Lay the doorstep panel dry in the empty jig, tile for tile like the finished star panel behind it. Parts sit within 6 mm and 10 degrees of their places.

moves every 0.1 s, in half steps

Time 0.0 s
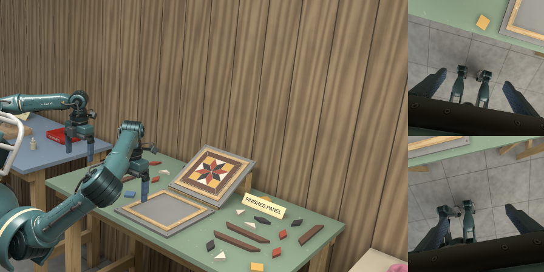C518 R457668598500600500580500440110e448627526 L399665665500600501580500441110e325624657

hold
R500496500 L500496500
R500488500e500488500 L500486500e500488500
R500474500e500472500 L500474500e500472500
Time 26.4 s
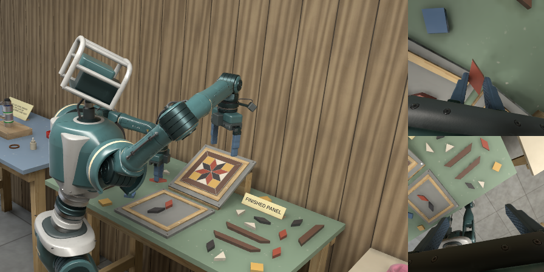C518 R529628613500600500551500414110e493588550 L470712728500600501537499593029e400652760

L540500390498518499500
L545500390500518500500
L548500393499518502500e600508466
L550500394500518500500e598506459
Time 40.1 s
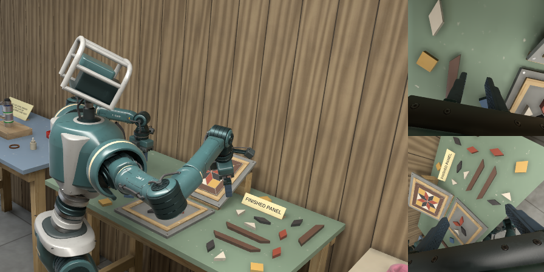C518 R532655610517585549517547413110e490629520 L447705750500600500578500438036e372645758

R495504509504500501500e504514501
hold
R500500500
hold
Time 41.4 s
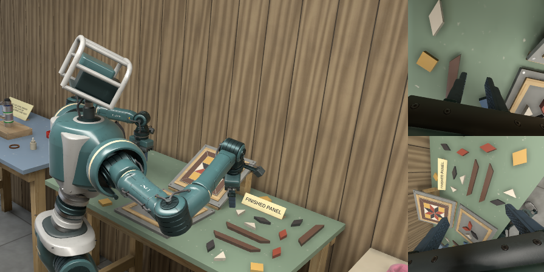C518 R541664610511584553490554416110e495644522 L447705750500600500578500438036e372645758

R536566523501526531500e539558535
R531572535498524532500e544558547
R523578546493522532500e547554557
R517576556487520530500e551542568
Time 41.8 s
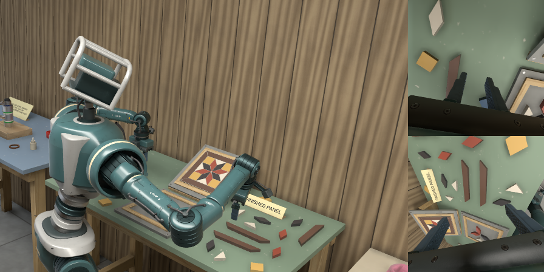C518 R547679617500586550463547420110e505656532 L447705750500600500578500438036e372645758

R512572563480518525500e552534576
R508568567476514522500e553522585
R504560566473512515500e549508584
R502548562471512508500e543496582
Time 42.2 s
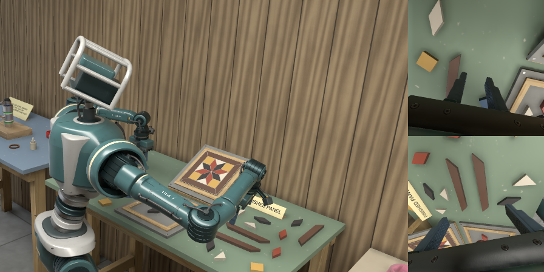C518 R550694632490593535448525418110e516661550 L447705750500600500578500438036e372645758

R503538555468512503500e537492582
R506530548468510498500e533482579
R508522539472510493500e526478568
R509512530475508490500e519478558
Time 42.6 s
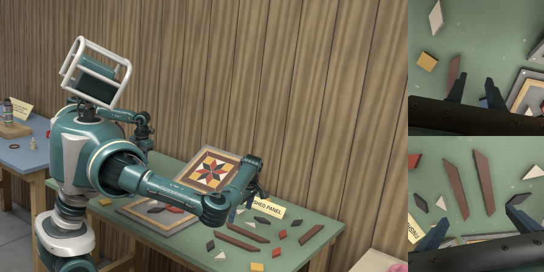C518 R551701642492599513441506419110e523657567 L447705750500600500578500438036e372645759

R507506523480506490500e513482548
R508502516485506491500e509484537
R507502511489504494500e506486525
R504500505495502496500
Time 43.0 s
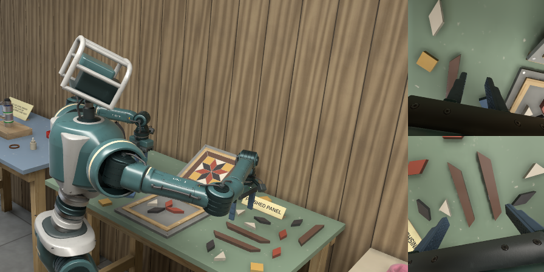C518 R553701646499600501438500422110e525654575 L447705750500600500578500438036e372645758

hold
hold
R500500500500500500500
hold
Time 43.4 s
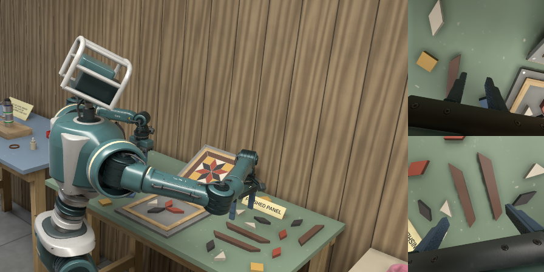C518 R553701646500600500438500422110e526653575 L447705750500600500578500438036e372645758

R503502502500500500460
R513502510500500500460
R522510517498500499460
R528534522498498499460
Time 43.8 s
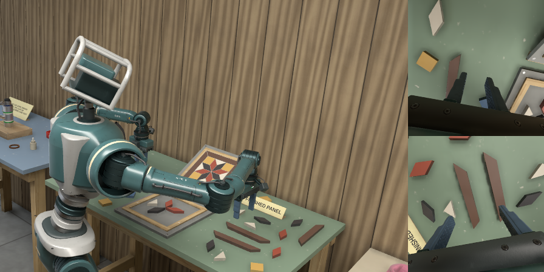C518 R556703649501600500438500422082e526654579 L447705750500600500578500438036e372645758

R525556520498498499462
R515566509
R508556503
R502540501
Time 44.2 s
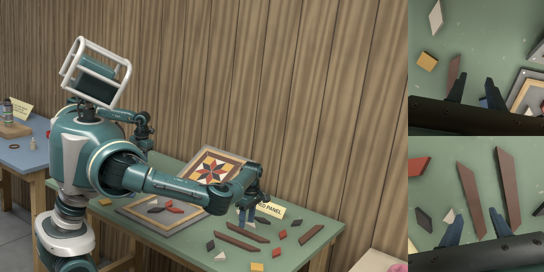C518 R559715651501600499438500421049e525658583 L447705750500600500578500438036e372645758

R499522502
R500510500
R500502500
hold
hold
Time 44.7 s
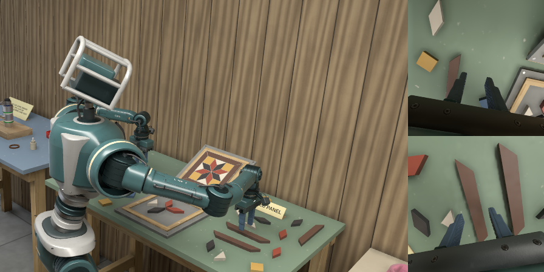C518 R559717651501600499438500421049e525660584 L447705750500600500578500438036e372645758

R501518498500500500490
R503536500
R502532501
R499516502500500500483
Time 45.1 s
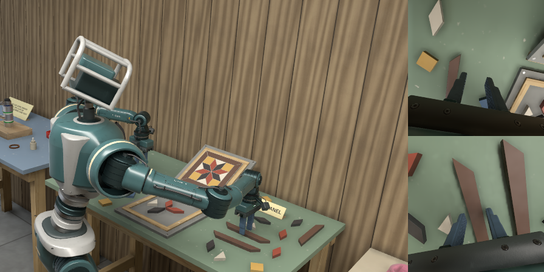C518 R559723651501600499438500421039e524662584 L447705750500600500578500438036e372645758

hold
R500502500
hold
R502498501
R502484501
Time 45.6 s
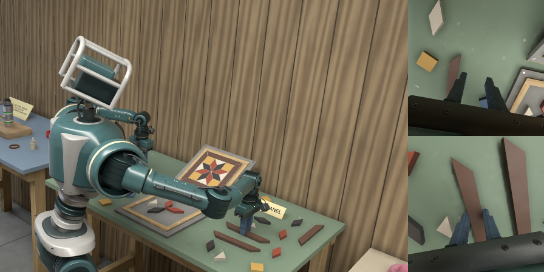C518 R559723651501600499438500421026e524662584 L447705750500600500578500438036e372645758

R498466503
R475450519
R448444538
R426460556
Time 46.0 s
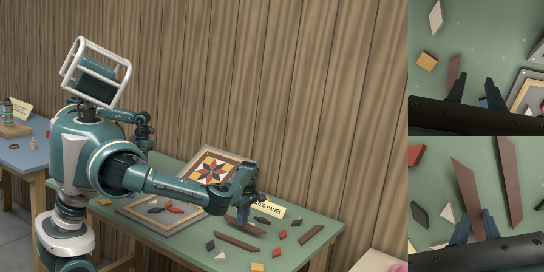C518 R554714655501600499438500421026e525659585 L447705750500600500578500438036e372645758

R412482568
R405496573
R403498572
R403500572
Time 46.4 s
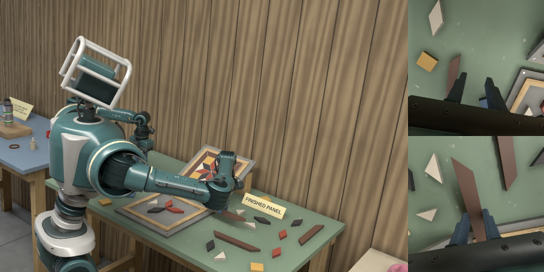C518 R534712670501600499438500421026e524660596 L447705750500600500578500438036e372645758

R405500573
R405500573
R403500572
R403500572502500501500
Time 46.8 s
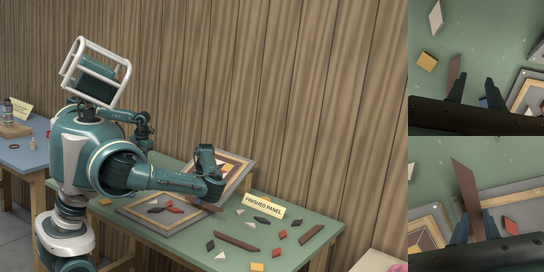C518 R513712686502600499438500421026e520661611 L447705750500600500578500438036e372645759

R408502570
R419506561
R433510550
R459516529
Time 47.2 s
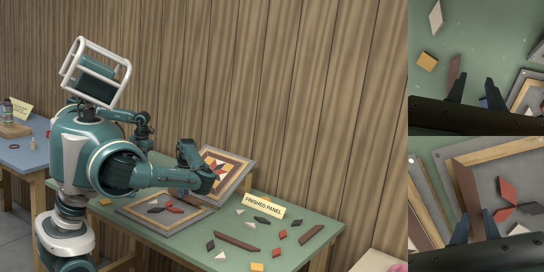C518 R496713699501600499438500421026e512662626 L447705750500600500578500438036e372645759

R484520511
R500514500
hold
hold
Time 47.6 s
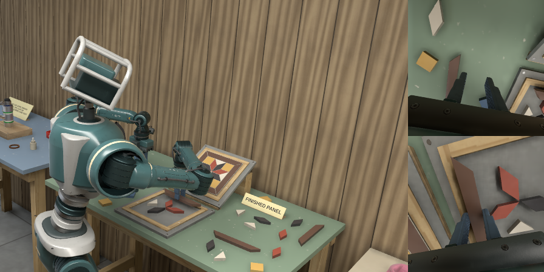C518 R494716701501600499438500421026e511664627 L447705750500600500578500438036e372645758

hold
R500504500
R503508500
R503514500
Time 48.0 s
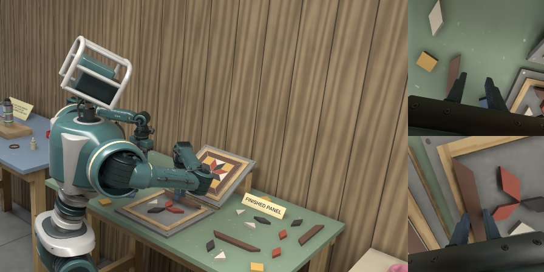C518 R494717701501600500438500421026e511664627 L447705750500600500578500438036e372645758

R502516501
R500514503
R500510503498500499510
R502506501498500499507
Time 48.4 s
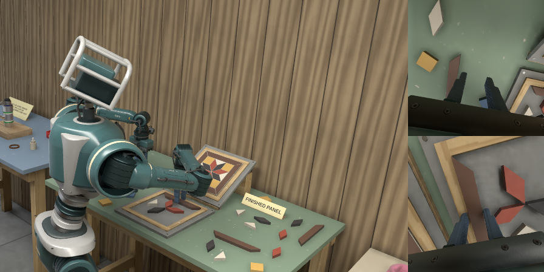C518 R495720701502600499438500421034e510665627 L447705750500600500578500438036e372645758

R500502500500500500500
hold
R500498500
R501484498
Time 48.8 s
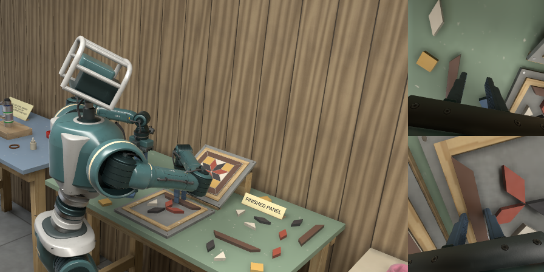C518 R495720701501600499438500422033e510665627 L447705750500600500578500438036e372645758

R508470493500500500515e506494495
R529462467500498500500
R552466437
R568476416500498500500
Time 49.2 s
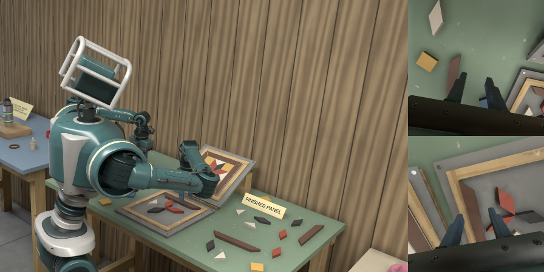C518 R502713692502600499439500421048e515663620 L447705750500600500578500438036e372645758

R571490408
R572498407499496502500
R574502405
R575500407
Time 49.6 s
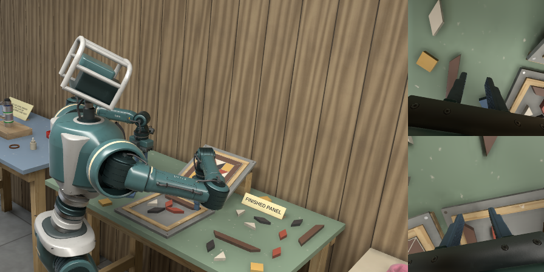C518 R518712671501600499440500420048e523662599 L447705750500600500578500438036e372645758

R575500407500498500500
R575500407498496499500
R575502407498496499500
R575502407
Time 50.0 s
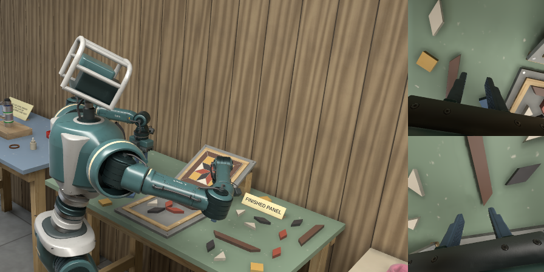C518 R534712651501600499442500418048e525660579 L447705750500600500578500438036e372645758

R571504408500498500500
R563512420
R550520435499498502500
R531524461
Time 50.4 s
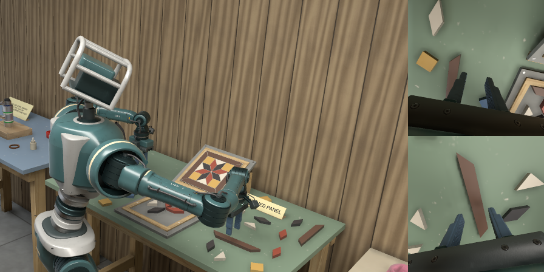C518 R547715635500600499444499417048e522658564 L447705750500600500578500438036e372645758

R516522482
R505514494
R501504498
hold
hold
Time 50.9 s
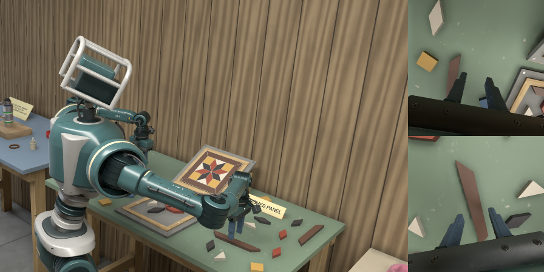C518 R548718634500600499444499417048e522659563 L447705750500600500578500438036e372645758

hold
R500520500498500499490
R501536498
R501532498501500498500
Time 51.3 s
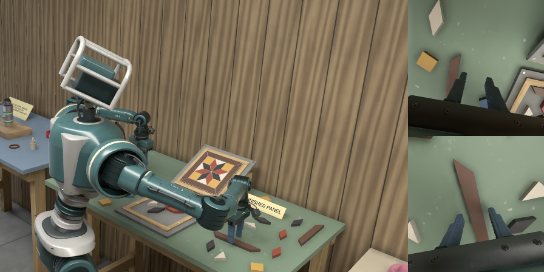C518 R548722634500600498444499417048e522660564 L447705750500600500578500438036e372645758

R500516500
hold
R500502500500500500477
hold
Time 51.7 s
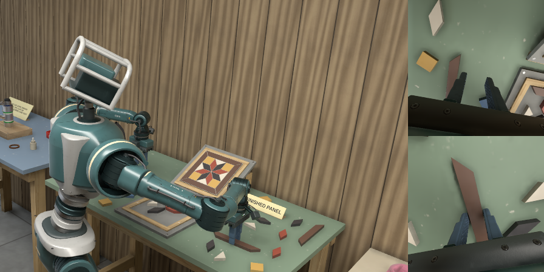C518 R548724634501600499444500417026e521661563 L447705750500600500578500438036e372645758

hold
hold
R500498500
R500484500500500500497
R498468503500502500500
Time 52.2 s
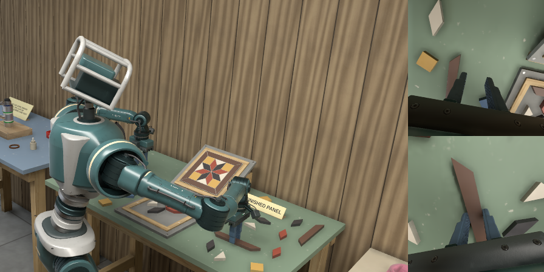C518 R548722634501600499443500418026e522661563 L447705750500600500578500438036e372645758

R482452514500516500500
R465448526500532500500
R451460538500546500500
R441480543500556500500
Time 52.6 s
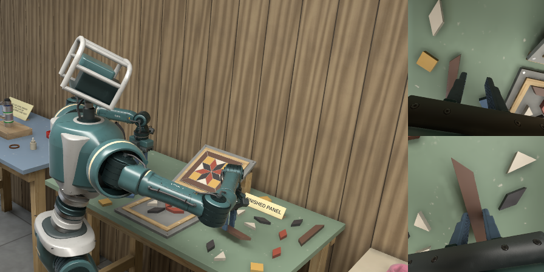C518 R540713640501600499424500435026e523659565 L447705750500600500578500438036e372645758

R436492546500560500500
R434498545500560500500
R436500546500560500500
R437500545502560501500
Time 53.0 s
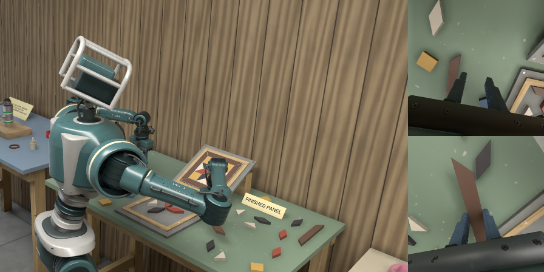C518 R526712650501600499403501475026e524662573 L447705750500600500578500438036e372645758

R437498545502560501500
R437498545500560500500
R436500546500560500500
R434502545500560500500
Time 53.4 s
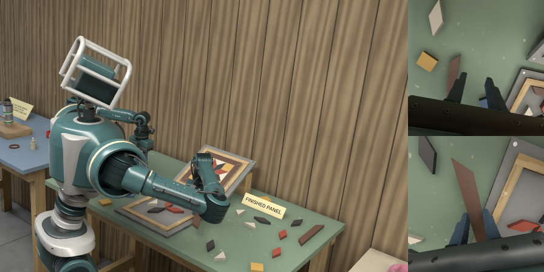C518 R512712660501600499402501519026e523666584 L447705750500600500578500438036e372645758

R437502545500560500500
R438502543500558500500
R448506538500550500500
R458510531500540500500
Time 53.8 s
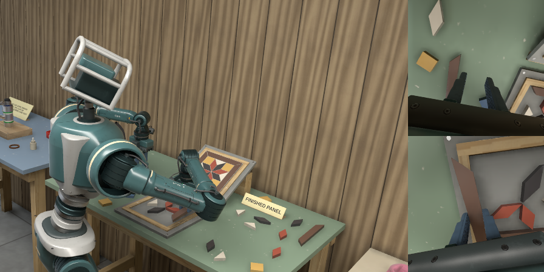C518 R500713668501600499417502555026e521670596 L447705750500600500578500438036e372645758

R475516516500524500500
R491518505502510501500
R497512500
R500504500500500500500
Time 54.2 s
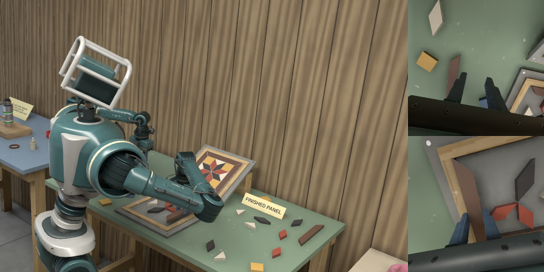C518 R498716670501600499421501562026e519673598 L447705750500600500578500438036e372645758

R500500500
hold
hold
R502500497
R505502496500502500500
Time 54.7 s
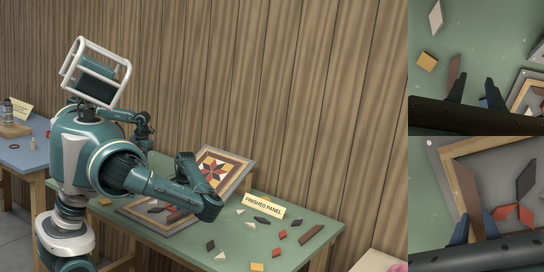C518 R498717669501600499421501562026e519673598 L447705750500600500578500438036e372645758

R504508498
R501512498
R501516498
R503518500
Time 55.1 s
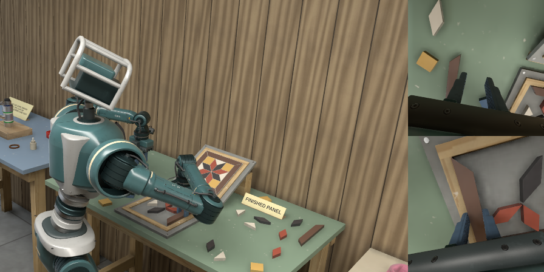C518 R499720669501600499422501562026e519674597 L447705750500600500578500438036e372645758

R503512500
hold
hold
R501502498500500497510
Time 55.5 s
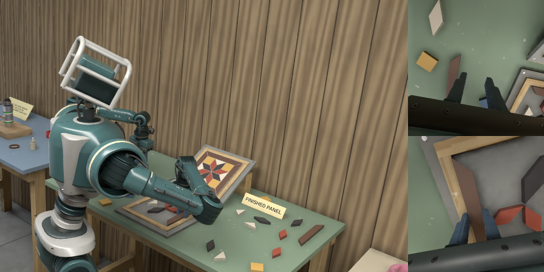C518 R499720669501600499421501562026e519674597 L447705750500600500578500438036e372645758

R501502498500500497507
R500500500500500500500
hold
R500498500
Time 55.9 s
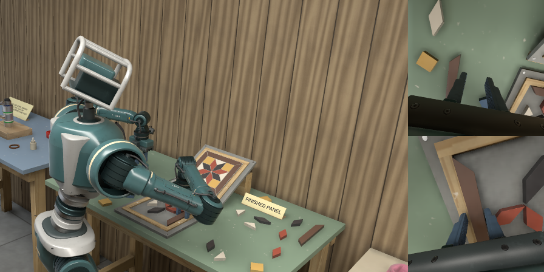C518 R499721669501600499421502562033e519674597 L447705750500600500578500438036e372645758

R502484501
R510468497500502500518
R539462479500504500500
R570466458500506500500
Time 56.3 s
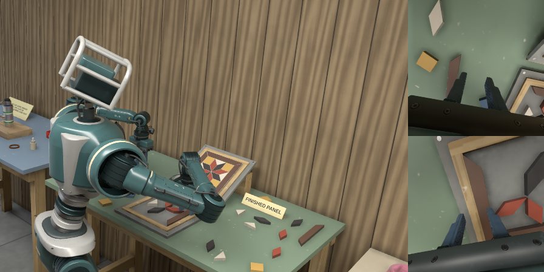C518 R504714666501600499423502564047e520672595 L447705750500600500578500438036e372645758

R592478447500508500500
R600492443500510500500
R604498441500510500500
R605500440500510500500
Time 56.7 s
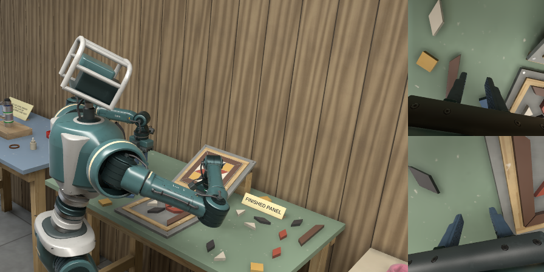C518 R526712654501600499427501569051e523667581 L447705750500600500578500438036e372645758

R605500440500510500500
R604500441500510500500
R604500441500510500500
R604500441500510500500
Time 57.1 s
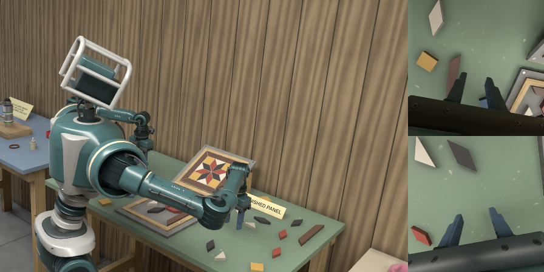C518 R549712641499600499433500574051e523663571 L447705750500600500578500438036e372645758

R605500440498510499500
R605500440500510497500
R604502441500510497500
R600506443500510500500
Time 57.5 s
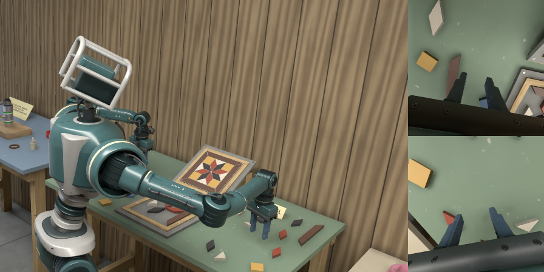C518 R571712628500600499439500579051e523660569 L447705750500600500578500438036e372645758

R586512451500510500500
R569518460
R544522476498504499500
R520522490
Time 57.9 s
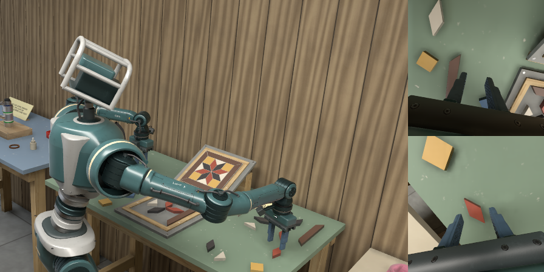C518 R584716621499600499443500582051e524659574 L447705750500600500578500438036e372645758

R506514499
hold
hold
R504510501501496498490
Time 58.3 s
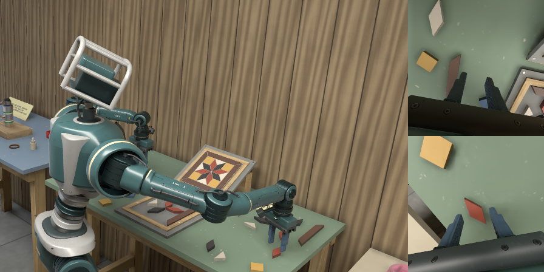C518 R584718621499600499442500582051e524660575 L447705750500600500578500438036e372645758

R507520501501494498500
R506524502500494500500
R502522501
R500518500
